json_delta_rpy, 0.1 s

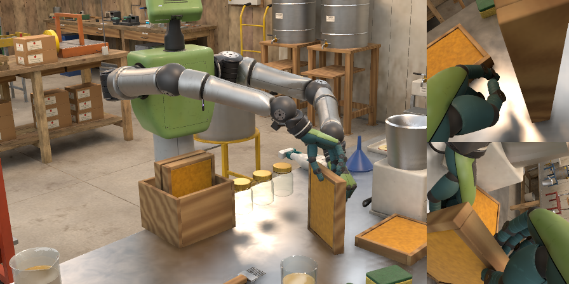R 746 75 1050, 40 -9 -91, 23 97 0, 21, tips 16 24 124, 22 60 125, 3 62 125, -13 61 121, -28 57 110. L 681 144 914, -12 -29 -95, -99 8 10, 0, tips 33 -78 94, 29 -110 121, 5 -40 64, -10 -38 59, -22 -37 55. Camera 1857 -992 1626, -81 51 -30, 54 84 -4

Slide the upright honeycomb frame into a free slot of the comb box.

{"right": {"position": {"x": 0.4, "y": -0.2, "z": 0.0}, "grip": 0.07}}
